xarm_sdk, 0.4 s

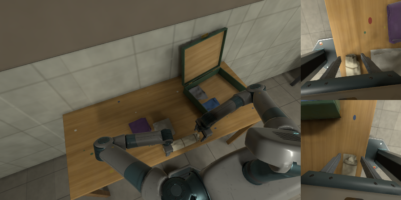R 366 -134 36, 0 0 -100, -100 0 0, 80. L 364 142 36, 0 0 -100, 100 1 0, 81. Base. Camera 91 307 1168, 52 -16 -84, -36 -93 -4
right.set_servo_cartesian([366.0, -134.2, 35.7, 179.9, -0.2, -89.9])
right.set_gripper_position(531)
left.set_servo_cartesian([363.5, 142.1, 35.7, -179.8, 0.1, 90.5])
left.set_gripper_position(537)
base.move(0.0, 0.0, 0.0)

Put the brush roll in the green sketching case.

right.set_servo_cartesian([365.9, -134.4, 14.2, 180.0, -0.1, -89.9])
left.set_servo_cartesian([362.8, 142.1, 13.9, -179.9, 0.2, 90.5])
base.move(0.1, 0.0, 0.0)
